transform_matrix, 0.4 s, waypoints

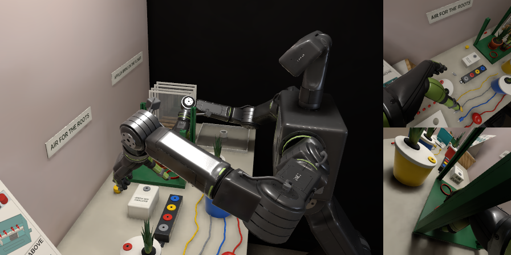R 476 -284 57, 2 17 -98, 10 98 17, 53, tips 15 10 124, 24 77 126, 6 79 125, -10 43 56, -22 42 51. L 434 315 332, -34 -39 -85, -94 18 30, 96, tips 15 10 124, 21 -104 125, 4 -105 126, -12 -105 122, -27 -100 105. Base. Camera 191 1006 835, 17 -88 -44, -98 -19 2
right matrix: -0.995 0.101 0.019 0.476 0.103 0.980 0.172 -0.284 -0.001 0.173 -0.985 0.057; gripper: 0.053; thumb: 0.015 0.010 0.124; index: 0.024 0.077 0.126; middle: 0.006 0.079 0.125; ring: -0.010 0.043 0.056; little: -0.022 0.042 0.051
left matrix: -0.036 -0.939 -0.343 0.434 -0.904 0.177 -0.390 0.315 0.427 0.296 -0.854 0.332; gripper: 0.096; thumb: 0.015 0.010 0.124; index: 0.021 -0.104 0.125; middle: 0.004 -0.105 0.126; ring: -0.012 -0.105 0.122; little: -0.027 -0.100 0.105
base: 0.000 0.000 0.000

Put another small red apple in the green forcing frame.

right matrix: -0.995 0.102 0.019 0.476 0.103 0.980 0.172 -0.284 -0.001 0.173 -0.985 0.059; gripper: 0.070; thumb: 0.015 0.005 0.124; index: 0.024 0.089 0.126; middle: 0.006 0.090 0.125; ring: -0.010 0.041 0.062; little: -0.021 0.039 0.056
left matrix: -0.038 -0.940 -0.338 0.435 -0.906 0.176 -0.385 0.315 0.421 0.292 -0.859 0.332; thumb: 0.015 0.012 0.123; index: 0.021 -0.106 0.124; middle: 0.004 -0.106 0.125; ring: -0.012 -0.107 0.122; little: -0.028 -0.105 0.102
